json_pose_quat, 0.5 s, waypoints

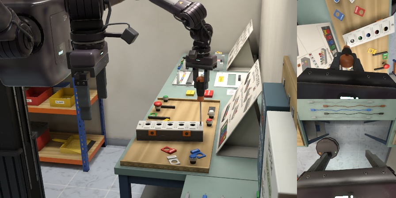R 381 -483 427, 0 0 -100, 0 -100 0, 110. L 594 206 233, 0 0 -100, -91 42 0, 31. Base. Camera 612 -1199 711, -15 92 -35, 99 14 -4
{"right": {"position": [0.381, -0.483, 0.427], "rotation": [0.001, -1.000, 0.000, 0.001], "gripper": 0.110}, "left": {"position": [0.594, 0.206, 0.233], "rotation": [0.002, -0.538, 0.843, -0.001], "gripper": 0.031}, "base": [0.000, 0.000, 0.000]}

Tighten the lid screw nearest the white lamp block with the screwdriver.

{"left": {"position": [0.592, 0.206, 0.233], "rotation": [0.005, -0.901, 0.434, 0.002], "gripper": 0.022}}
